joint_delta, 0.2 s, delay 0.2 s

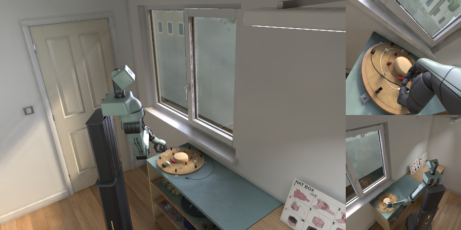R joints -94 28 69 -38 -97 79, 161 576 109, 2 -11 -99, 99 15 0, 0, tips 23 44 129, 25 65 131, 8 54 76, -13 52 67. Torso joints 767. Base. Camera 434 -1442 1381, -7 91 -41, 100 5 -6

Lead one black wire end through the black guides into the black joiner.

R500506457499521523500t503514494i504482486m500500500r500500500 B500500500
